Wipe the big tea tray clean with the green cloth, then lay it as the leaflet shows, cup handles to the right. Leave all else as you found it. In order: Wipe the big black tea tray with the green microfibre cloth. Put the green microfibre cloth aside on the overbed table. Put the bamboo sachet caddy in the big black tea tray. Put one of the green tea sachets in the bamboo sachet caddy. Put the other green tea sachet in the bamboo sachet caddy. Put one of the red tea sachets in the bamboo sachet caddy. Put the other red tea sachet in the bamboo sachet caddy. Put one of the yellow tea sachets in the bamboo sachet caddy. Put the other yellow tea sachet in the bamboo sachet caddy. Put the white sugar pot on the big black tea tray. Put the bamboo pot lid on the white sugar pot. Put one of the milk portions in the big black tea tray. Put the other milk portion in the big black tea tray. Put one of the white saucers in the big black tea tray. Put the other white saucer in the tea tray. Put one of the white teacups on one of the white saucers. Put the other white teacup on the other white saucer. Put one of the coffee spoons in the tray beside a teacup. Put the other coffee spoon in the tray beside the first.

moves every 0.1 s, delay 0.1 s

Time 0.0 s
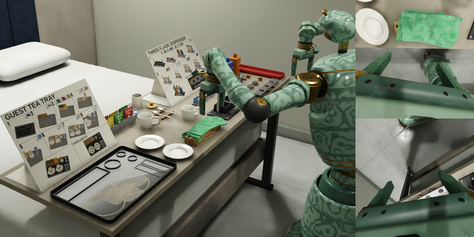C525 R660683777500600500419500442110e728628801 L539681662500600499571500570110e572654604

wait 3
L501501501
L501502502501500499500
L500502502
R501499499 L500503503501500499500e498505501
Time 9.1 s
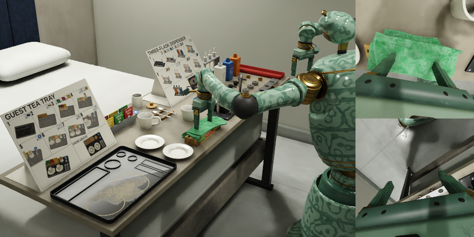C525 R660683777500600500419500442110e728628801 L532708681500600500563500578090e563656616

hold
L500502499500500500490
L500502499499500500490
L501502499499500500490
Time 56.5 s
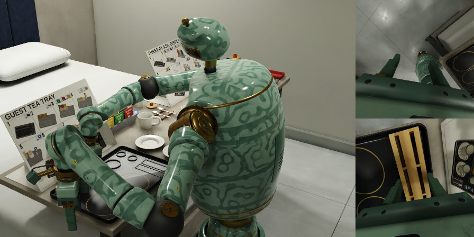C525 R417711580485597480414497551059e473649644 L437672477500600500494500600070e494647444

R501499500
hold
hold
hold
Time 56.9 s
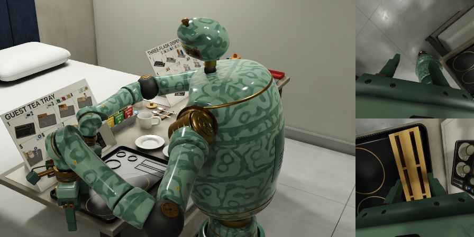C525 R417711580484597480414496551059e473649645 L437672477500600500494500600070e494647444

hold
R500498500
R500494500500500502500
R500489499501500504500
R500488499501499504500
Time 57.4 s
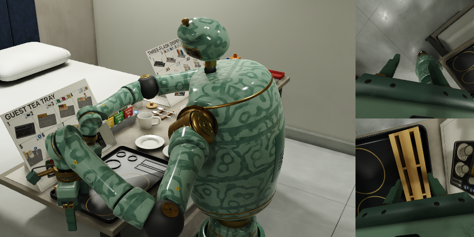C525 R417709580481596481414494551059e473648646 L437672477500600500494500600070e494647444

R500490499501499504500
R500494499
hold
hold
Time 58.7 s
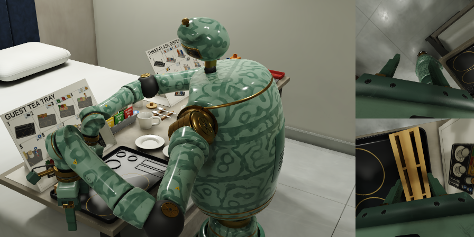C525 R417709580478596482414490550059e473648646 L437672477500600500494500600070e494647444

R503502501499500498500
R501503500498500495500
R500504500498499493500
R500504500498499494500
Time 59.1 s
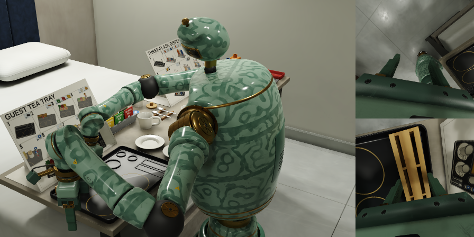C525 R417711580483597480414496551059e473649645 L437672477500600500494500600070e494647444

R501499500500500501500
hold
hold
hold
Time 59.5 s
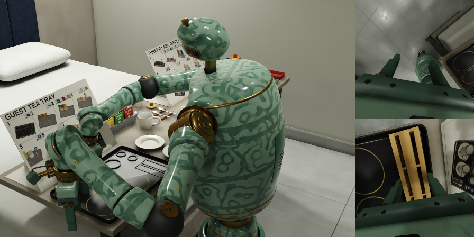C525 R417711580483596480414495551059e474649646 L437672477500600500494500600070e494647444

hold
hold
R500494499500500501500
R500489499501500503500
R500487499501499504500
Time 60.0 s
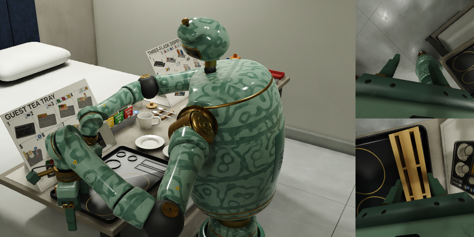C525 R417709580481596480414493551059e473648646 L437672477500600500494500600070e494647444

R500490499501499503500
R499494500501500502500
hold
hold
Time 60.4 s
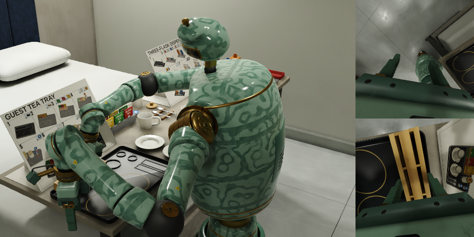C525 R417706579478596482414490550059e473646646 L437672477500600500494500600070e494647444

hold
R501500500500501500500
R501502500499502500500
R501504500499502500500
R500504500
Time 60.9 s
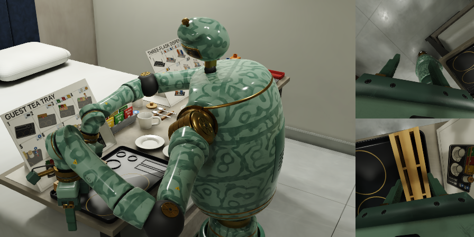C525 R417707579478596481415490552059e473647647 L437672477500600500494500600070e494647444

R500503500
R501503500
R502502501
R504502501
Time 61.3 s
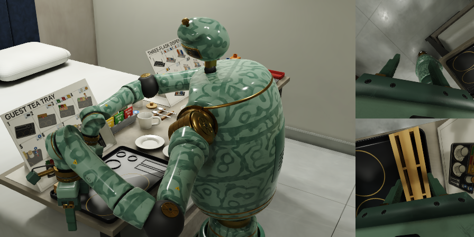C525 R417709579477596481415490552059e474648646 L437672477500600500494500600070e494647444

R504502501499500499500
R502503501498500496500
R499504501498500494500
R499504500498500494500
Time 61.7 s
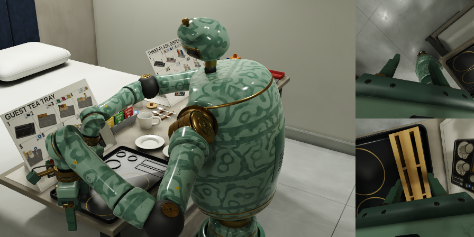C525 R417711580482596479415496552059e474649646 L437672477500600500494500600070e494647444

R499503500499501496500
R499501500500501498500
R500501500500500499510
hold
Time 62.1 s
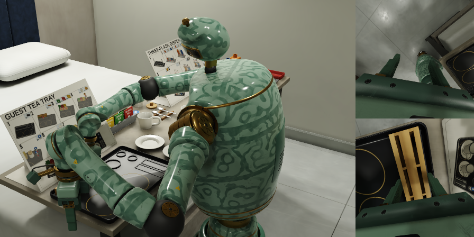C525 R417712580487596477415500553065e474650645 L437672477500600500494500600070e494647444

R500500500
hold
hold
hold
R500486500
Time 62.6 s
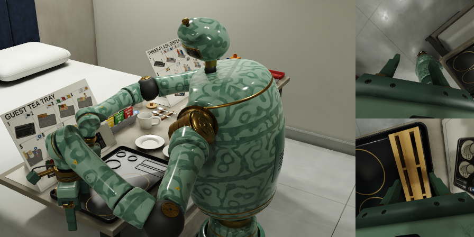C525 R417712580487597478415500553069e474650644 L437672477500600500494500600070e494647444

R501471501
R505460507
R510458516499500500460
R516465529499500500460
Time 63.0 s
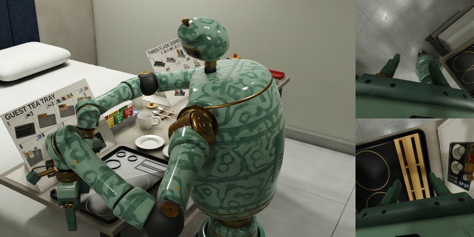C525 R418699582486597478415500553066e473641650 L437672477500600500494500600070e494647444

R522476541498500501469
R526486548
R527493551498500500500e526502553
R525497552498500500500
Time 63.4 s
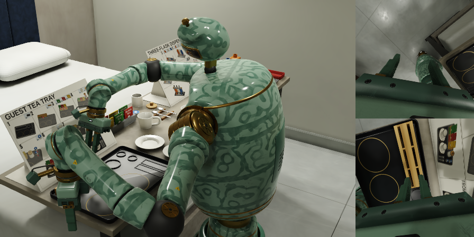C525 R427690599484596476415499553020e482638673 L437672477500600500494500600070e494647444

R522499553498500500500
R519499554498500500500
R516499555
R512499556499500500500
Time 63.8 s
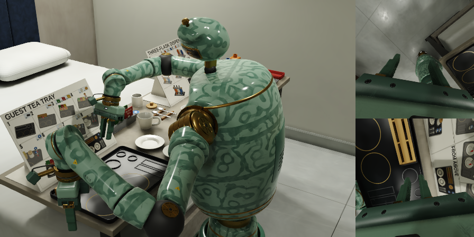C525 R436689622483595473415500553020e497639691 L437672477500600500494500600070e494647444

R509499557498500501500
R507499557
R505499557499500500500
R501499557499500500500
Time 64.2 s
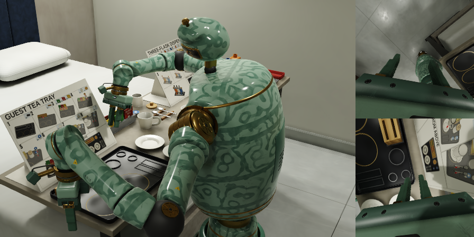C525 R439689646481594471415500553020e511638702 L437672477500600500494500600070e494647444

R499499557499500501500
R498499557499500501500
R497499557499500501500
R496501555499500501500
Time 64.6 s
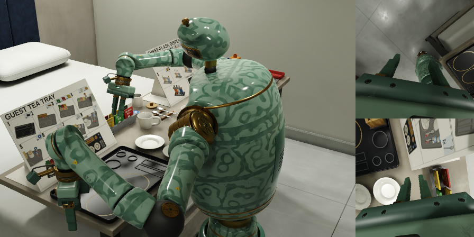C525 R438689670480593469415500553020e519638706 L437672477500600500494500600070e494647444

R497504551
R498508539499500500500
R499510525
R499508512
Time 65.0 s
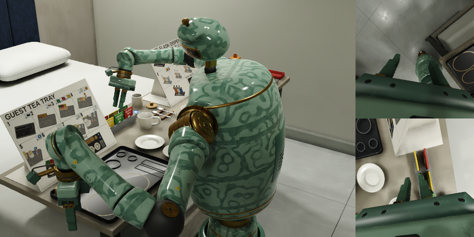C525 R437691689480592466415501553020e520638706 L437672477500600500494500600070e494647444

hold
hold
hold
R500512500
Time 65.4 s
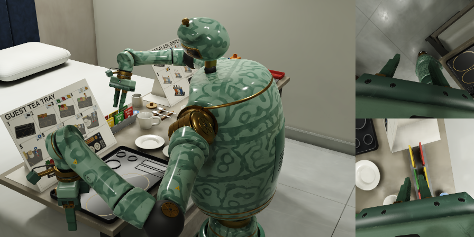C525 R436692691480592467415501553020e520639706 L437672477500600500494500600070e494647444

R500523501
R500527501
R500522500
R500513499
